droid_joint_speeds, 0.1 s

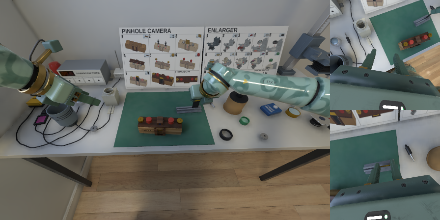R joints 97 35 -93 101 -148 83 40, 622 -127 72, 50 8 -86, 16 -99 0, 29. L joints 140 74 -118 133 -114 69 11, 487 249 193, 46 -28 -84, -53 -85 0, 49. Torso joints 206. Base. Head 2 49. Camera 205 3 472, 65 2 -76, 4 -100 0

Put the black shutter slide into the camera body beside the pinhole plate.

[0.12, 0.02, 0.04, 0.06, 0.08, 0.11, -0.06, 1.00, 0.00, 0.00, 0.00, 0.00, 0.00, 0.00, 0.00, 0.55, 0.000, 0.000, 0.000, 0.00, 0.00, 0.00]
